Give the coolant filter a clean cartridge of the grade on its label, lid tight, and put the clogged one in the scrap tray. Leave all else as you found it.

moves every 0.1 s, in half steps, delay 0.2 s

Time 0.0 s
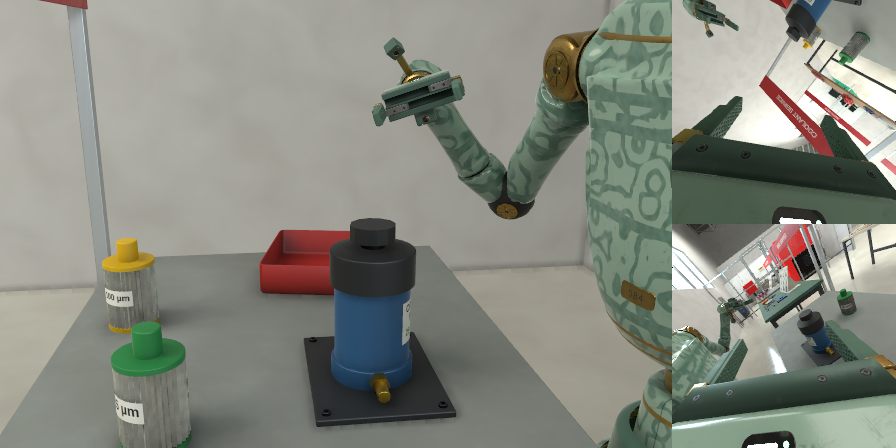C516 R530521487486507401406532515110e583571556 L564513362424509564443537427110e657558340

hold
B502504496
B507516485
B515530471
B521541460
B524547455
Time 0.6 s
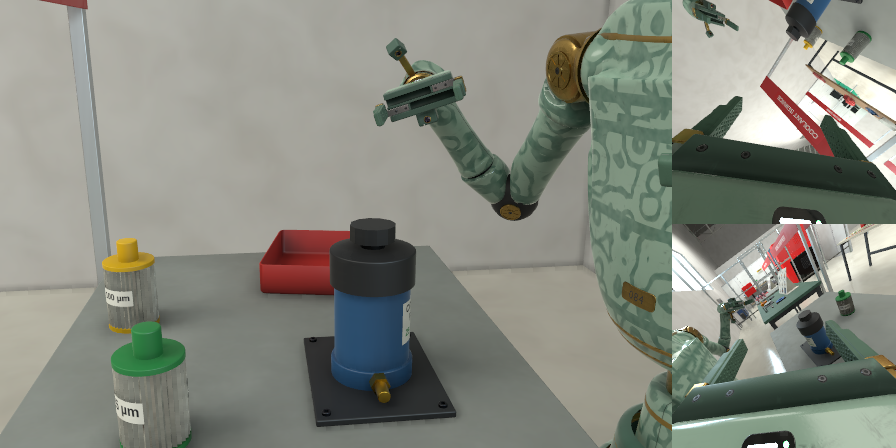C516 R530521487485507401407532517110e585571554 L562512362425509565441537428110e654558337

B523546456
B520539462
B514528473
R501500504 L501498504 B506513487
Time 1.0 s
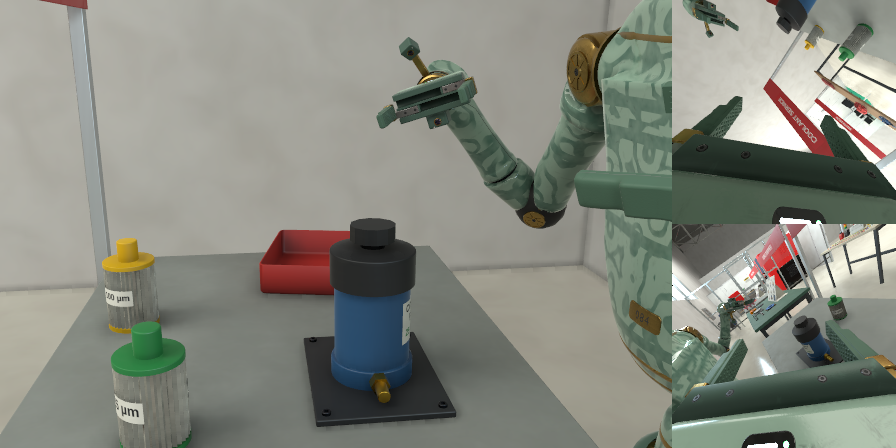C516 R530521478471507404410532529110e593571540 L545513349435509575432537437110e636558316

hold
hold
hold
hold
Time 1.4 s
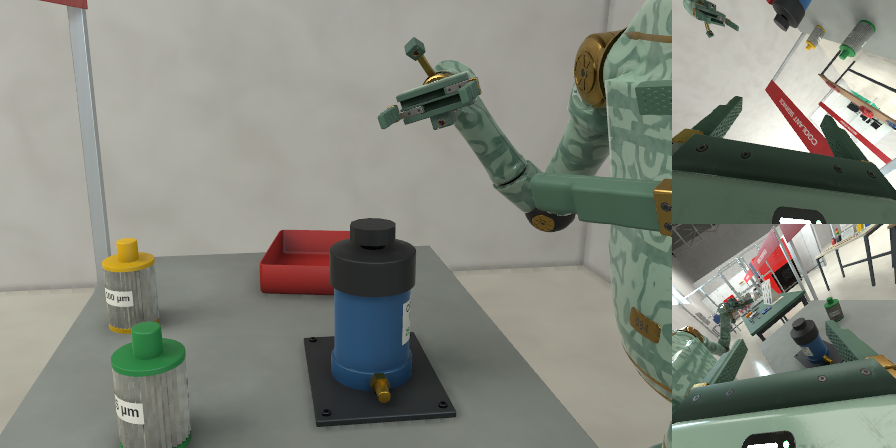C516 R530521477468507406411532533110e596571534 L541513347437509577430537439110e627558308

hold
hold
hold
hold
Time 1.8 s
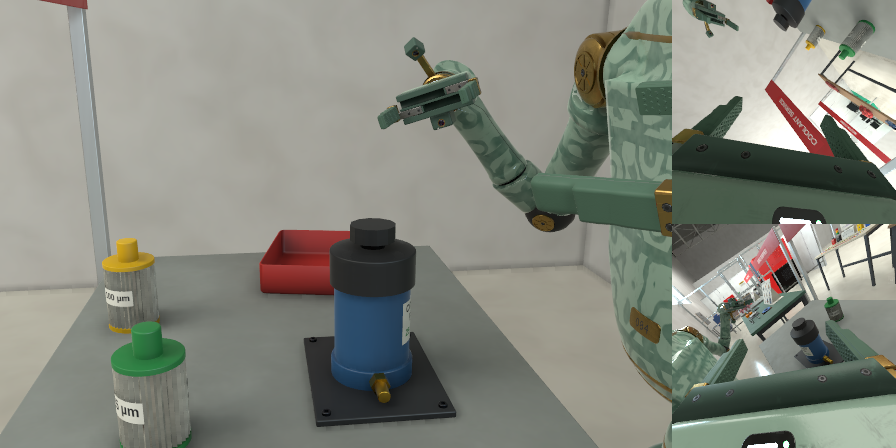C516 R530521476468507405411532532110e596571534 L540513347437509577430537439110e628558308

R486504496504500501500 L494502514489502505500
R469508493508502500493 L485506534476504511496
R442516486516504499500 L469514559456506519500
R423522481525506499488 L459518573441510526500
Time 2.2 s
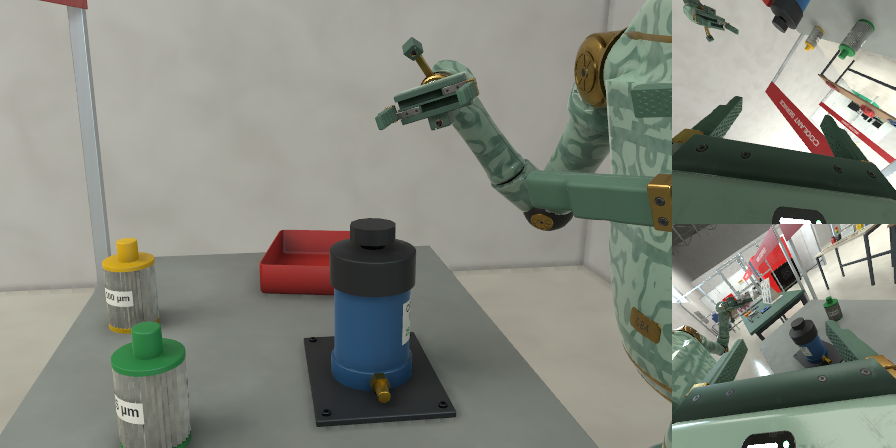C516 R528522476468509406411531533110e595570535 L540513349438511577429533438110e627557308

R420524482529506500500 L459516573437516527500
R427522486527504500500 L463514559443518525500
R433520484528504502484e435454519 L468514553447518524495
R437518485527504500500e439456512 L471512544450520521500e430432481
